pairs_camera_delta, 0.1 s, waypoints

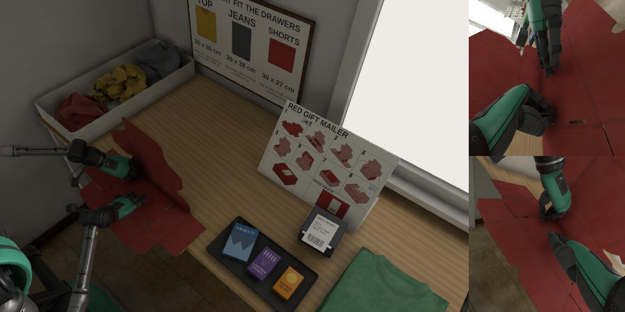R -382 219 1219, -1 63 78, 31 -74 60, 24, tips 55 104 74, 27 144 96, 5 141 114, -17 145 97, -40 123 85. L -399 79 1324, 14 29 95, -94 -25 22, 0, tips 15 -37 123, 21 -48 124, 4 -50 123, -12 -52 120, -27 -57 108. Base. Camera 1854, 1 -65 -76

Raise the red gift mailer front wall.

R: position x=-43 y=+36 z=-30 rotation rx=+9.9 ry=-7.8 rz=-10.1 grip=+5 thumb thumb_x=+0 thumb_y=+0 thumb_z=+0 index index_x=+0 index_y=+1 index_z=-1 middle middle_x=+0 middle_y=+10 middle_z=-10 ring ring_x=+0 ring_y=-1 ring_z=+0 little little_x=+0 little_y=+0 little_z=+0 | L: position x=+1 y=+3 z=+6 rotation rx=-0.4 ry=-0.2 rz=+0.2 thumb thumb_x=+4 thumb_y=-37 thumb_z=-20 index index_x=-2 index_y=+22 index_z=-12 middle middle_x=+1 middle_y=+9 middle_z=-4 ring ring_x=+0 ring_y=+1 ring_z=-1 little little_x=+0 little_y=+0 little_z=+0 | base forward=+0 left=+0 turn_left=+0.0
